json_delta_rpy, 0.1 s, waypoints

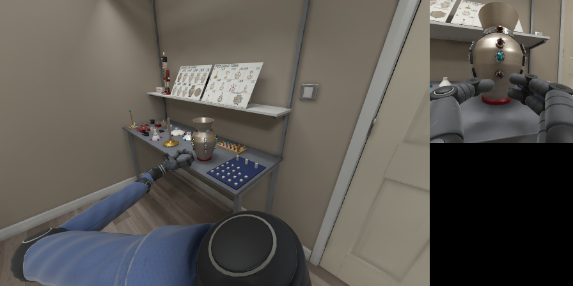R 517 -941 824, -58 -77 28, -80 60 -3, 24, tips 0 -24 158, 15 23 161, -15 22 160. Base. Head -72 22. Camera 85 -93 1285, 28 -88 -38, -95 -31 0

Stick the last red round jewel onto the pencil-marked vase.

{"arm": {"position": {"x": 20.6, "y": 36.2, "z": 15.4}, "rotation": {"roll": 0.2, "pitch": 0.2, "yaw": -0.1}, "grip": 0.29, "thumb": {"thumb_x": 0.0, "thumb_y": -10.0, "thumb_z": 1.0}, "index": {"index_x": 0.0, "index_y": 10.0, "index_z": 0.0}, "middle": {"middle_x": 0.0, "middle_y": 11.0, "middle_z": 0.0}}, "base": {"forward": 0.1, "left": 0.0, "turn_left": 0.0}, "head": {"pan": 1.0, "tilt": 0.3}}
